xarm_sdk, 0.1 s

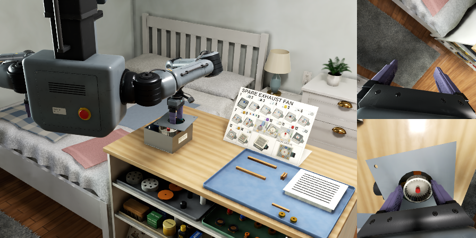R 528 -248 143, 0 0 -100, -98 22 0, 72. L 331 401 181, 1 0 -100, 0 -100 0, 94. Base. Camera -1196 -618 1004, 88 18 -44, 21 -98 2
right.set_servo_cartesian([527.6, -247.7, 142.8, -179.8, -0.2, -102.6])
right.set_gripper_position(655)
left.set_servo_cartesian([331.0, 400.9, 181.0, -179.9, -0.3, -0.2])
left.set_gripper_position(850)
base.move(0.0, 0.0, 0.0)

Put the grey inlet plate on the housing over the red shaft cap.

right.set_servo_cartesian([541.4, -204.4, 138.8, -179.8, -0.2, -110.1])
right.set_gripper_position(739)
left.set_servo_cartesian([331.3, 400.8, 181.3, -180.0, -0.4, -0.2])
base.move(0.1, -0.2, 0.0)
